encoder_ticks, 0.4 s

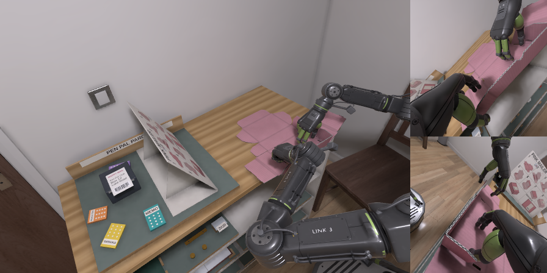R joints 61 24 -56 79 86 -77 -51, 515 -45 30, 6 0 -100, -7 100 0, 54, tips 15 12 124, 24 81 125, 6 82 125, -10 40 66, -21 39 59. L joints 55 52 -65 128 34 -75 57, 458 148 53, 13 -2 -99, -96 25 -13, 63, tips 15 -8 124, 24 -86 125, 6 -86 125, -10 -40 66, -22 -40 59. Torso joints 384. Base. Camera 29 669 785, 68 -32 -66, -51 -85 -12
2744,2323,1407,2952,3025,1168,1463,54,15,12,124,24,81,125,6,82,125,-10,40,66,-21,39,59,2674,2640,1312,3510,2434,1195,2699,63,15,-8,124,24,-86,125,6,-86,125,-10,-40,66,-22,-40,59,384,0,0,2048

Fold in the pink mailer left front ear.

2718,2319,1401,2935,3014,1191,1437,54,15,12,124,24,82,125,6,82,125,-10,41,65,-22,39,59,2663,2635,1305,3496,2421,1208,2696,63,15,-8,124,24,-86,125,6,-86,125,-10,-40,66,-21,-40,59,384,0,0,2048
